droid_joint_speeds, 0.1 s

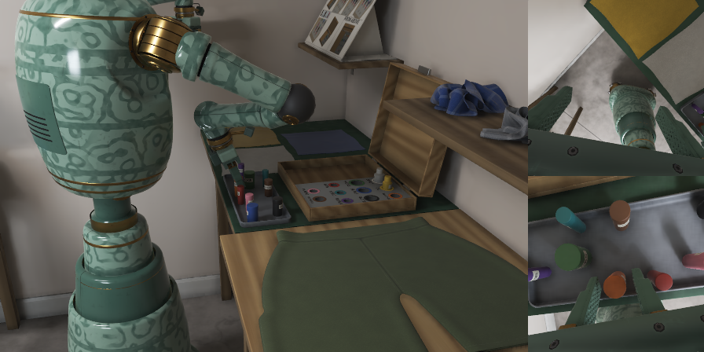R joints 64 42 -110 132 65 -112 167, 298 -187 51, 30 -17 -94, -50 -87 0, 42. L joints 100 48 -82 95 140 -127 92, 492 269 340, 0 0 -100, 0 -100 0, 110. Torso joints 383. Base. Camera -628 -1202 630, 66 65 -38, 70 -71 -1

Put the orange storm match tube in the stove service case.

[-0.01, 0.01, 0.00, -0.03, -0.04, 0.04, -0.04, 0.62, 0.00, 0.00, 0.00, 0.00, 0.00, 0.00, 0.00, 0.00, 0.000, 0.000, 0.000, 0.00]
